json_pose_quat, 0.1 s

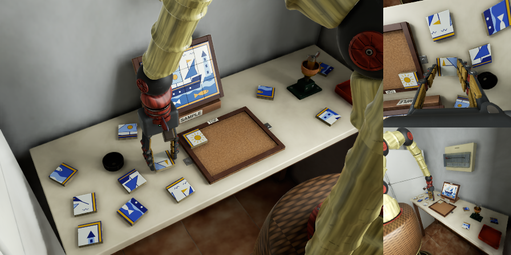R 505 206 855, 0 0 -100, 3 100 0, 56. Camera -139 424 1663, 63 -30 -72, -43 -90 0
{"arm": {"position": [0.505, 0.206, 0.855], "rotation": [0.000, 0.017, 1.000, -0.001], "gripper": 0.056}}

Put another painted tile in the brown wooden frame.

{"arm": {"position": [0.509, 0.191, 0.871], "rotation": [0.000, -0.049, 0.999, -0.001], "gripper": 0.049}}
